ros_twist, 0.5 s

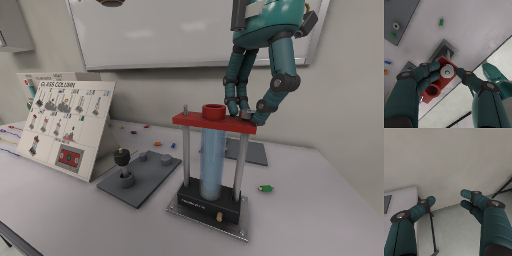R 593 -293 1106, 84 15 -53, 18 -98 0, 48, tips 0 -33 145, 12 32 146, -12 32 147. L 378 151 1011, -1 1 -100, -49 -87 0, 31, tips 0 25 146, 12 -23 147, -12 -23 147. Base. Head 46 21. Camera 172 67 1058, 65 67 -36, 72 -70 0

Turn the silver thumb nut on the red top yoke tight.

right_twist: {linear: {x: 0.000, y: 0.000, z: 0.000}, angular: {x: 0.00, y: 0.00, z: 0.00}}
right_gripper: {position: 0.048}
right_thumb: {thumb_x: 0.000, thumb_y: 0.000, thumb_z: 0.000}
right_index: {index_x: 0.000, index_y: 0.000, index_z: 0.000}
right_middle: {middle_x: 0.000, middle_y: 0.000, middle_z: 0.000}
left_twist: {linear: {x: 0.000, y: 0.000, z: 0.002}, angular: {x: 0.00, y: 0.00, z: 0.00}}
left_gripper: {position: 0.003}
left_thumb: {thumb_x: 0.000, thumb_y: -0.031, thumb_z: -0.009}
left_index: {index_x: 0.000, index_y: 0.023, index_z: -0.005}
left_middle: {middle_x: 0.000, middle_y: 0.024, middle_z: -0.006}
cmd_vel: {linear: {x: 0.000, y: 0.000}, angular: {z: 0.000}}
head: {pan: 0.00, tilt: 0.00}
